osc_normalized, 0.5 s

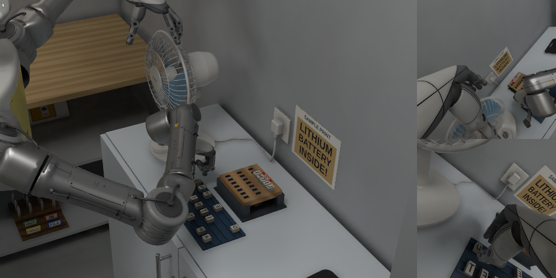R 572 86 849, 1 0 -100, 95 31 1, 14, tips 15 29 135, 17 72 136, 7 47 80, -11 44 71. L 464 145 1248, 0 0 -100, -100 0 0, 104, tips 9 10 133, 25 -112 135, 6 -113 135, -11 -113 131. Base. Camera 355 -1420 1990, 13 82 -56, 99 -16 1

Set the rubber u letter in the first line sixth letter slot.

[-0.009, 0.004, -0.030, 0.000, 0.000, 0.000, 0.72, 0.000, 0.000, 0.000, 0.000, 0.000, 0.000, 0.000, 0.000, 0.000, 0.000, 0.000, 0.000, 0.000, 0.000, 0.000, 0.000, 0.000, 0.000, -1.00, 0.000, 0.000, 0.000, 0.000, 0.000, 0.000, 0.000, 0.000, 0.000, 0.000, 0.000, 0.000, 0.000, 0.000, 0.000]
